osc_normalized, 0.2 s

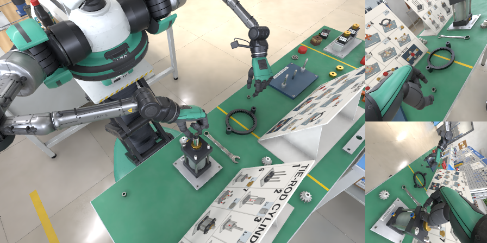R 461 26 151, 36 1 -93, -4 100 -1, 4, tips 15 34 125, 16 62 125, 6 44 74, -10 40 66, -21 39 59. L 406 389 45, -6 -12 -99, -89 45 0, 21, tips 15 -21 124, 15 -72 125, 6 -43 73, -10 -40 66, -21 -39 59. Base. Camera 756 -223 733, -50 34 -80, 65 76 -8

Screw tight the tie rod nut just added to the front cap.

[0.000, 0.005, 0.000, -0.006, -0.001, -0.158, 0.99, -0.002, 0.015, 0.000, 0.000, 0.000, 0.000, 0.000, 0.000, 0.000, 0.000, 0.000, 0.000, 0.000, 0.000, 0.000, 0.000, 0.000, 0.000, 0.000, 0.000, 0.000, 0.56, 0.000, 0.000, 0.000, 0.000, 0.000, 0.000, 0.000, 0.000, 0.000, 0.000, 0.000, 0.000, 0.000, 0.000, 0.000, 0.000, 0.000, 0.000]
